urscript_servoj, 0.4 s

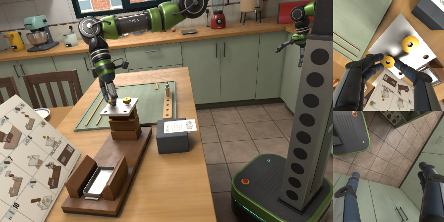R joints 3 -53 126 0 -89 0, 151 -222 954, 42 -2 -91, 91 -4 42, 126, tips 0 -75 146, 12 74 147, -12 74 147. L joints 67 43 46 -31 -96 -79, 284 803 1050, 14 -3 -99, -97 18 -14, 20, tips 0 19 144, 12 -19 146, -12 -16 146. Torso joints 835. Base. Camera -449 1095 1386, 72 -51 -47, -63 -77 -11
servoj([0.0443, -0.9207, 2.2009, 0.0016, -1.5451, 0.0047]) # right
rq_move(0) # right
set_thumb([0.000, -0.075, 0.146]) # right
set_index([0.012, 0.074, 0.147]) # right
set_middle([-0.012, 0.074, 0.147]) # right
servoj([1.1707, 0.7452, 0.8044, -0.5444, -1.6716, -1.3726]) # left
rq_move(215) # left
set_thumb([0.000, 0.019, 0.144]) # left
set_index([0.012, -0.019, 0.146]) # left
set_middle([-0.012, -0.016, 0.146]) # left
set_torso([0.835])
set_base([0.000, 0.000, 0.0000])

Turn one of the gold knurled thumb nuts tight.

servoj([0.0523, -0.9207, 2.2004, -0.0002, -1.5442, -0.0031]) # right
servoj([1.1792, 0.5917, 1.0732, -0.4232, -1.2648, -2.3039]) # left
rq_move(245) # left
set_thumb([0.000, 0.008, 0.141]) # left
set_index([0.012, -0.008, 0.142]) # left
set_middle([-0.012, -0.010, 0.144]) # left
